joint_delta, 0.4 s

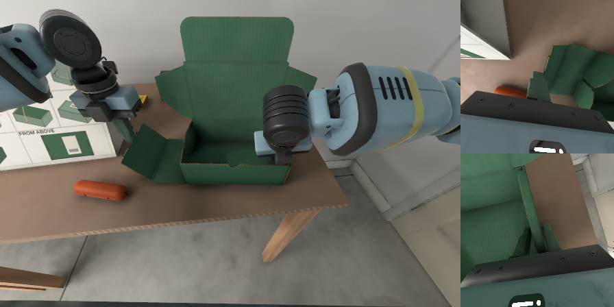R joints 131 28 -99 114 71 -94 86, 518 -128 24, 39 -22 -89, -5 -97 22, 27. L joints 132 48 -89 99 98 -97 51, 528 258 81, 0 0 -100, -1 -100 0, 0. Torso joints 333. Base. Camera 215 1 371, 66 1 -75, 1 -100 0

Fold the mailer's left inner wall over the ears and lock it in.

R496498493498488503504499 L459550493506466530452500 B500500500
